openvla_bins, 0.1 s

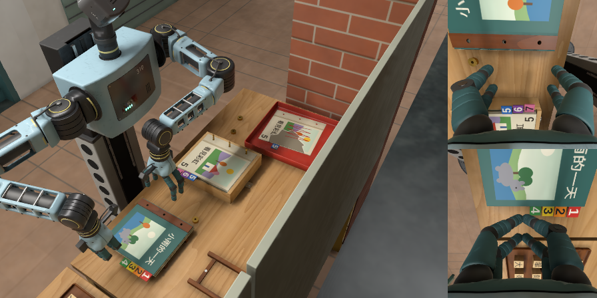R -329 287 1090, 10 63 77, 84 36 -40, 0, tips 18 -6 131, 19 7 131, -19 6 131, -19 -7 131. L -191 121 1240, -1 75 66, -84 -36 40, 90, tips 19 53 131, 19 -53 131, -19 -53 131, -19 53 131. Base. Camera 1048, -5 -70 -71

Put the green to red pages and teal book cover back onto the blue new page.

127 131 130 128 128 128 0 128 128 128 128 128 128 128 128 128 128 128 128 127 131 130 128 128 128 207 128 128 128 128 128 128 128 128 128 128 128 128 128 128 128
